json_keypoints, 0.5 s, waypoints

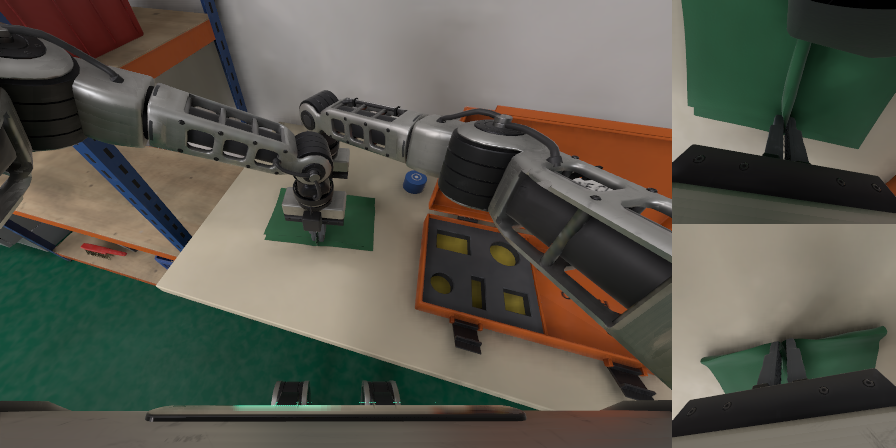R 537 27 15, 0 0 -100, -10 -99 0, 9. L 413 38 14, 1 0 -100, -11 -99 0, 4. Base. Head 0 54. Camera 112 0 465, 59 0 -81, 0 -100 0
{"right": {"points": [536.7, 27.1, 134.7, 538.3, 41.6, 14.7, 535.3, 12.8, 14.7]}, "left": {"points": [412.0, 38.1, 134.3, 411.3, 26.2, 14.3, 414.0, 50.4, 14.3]}, "base": [0.0, 0.0, 0.000], "head": [-0.001, 0.941]}

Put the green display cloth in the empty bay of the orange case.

{"right": {"points": [538.7, 25.6, 169.7, 540.1, 38.2, 49.7, 537.4, 13.3, 49.7]}, "left": {"points": [413.7, 39.2, 169.0, 412.7, 26.6, 49.0, 415.5, 52.1, 49.0]}, "base": [-0.2, 0.0, 0.000]}
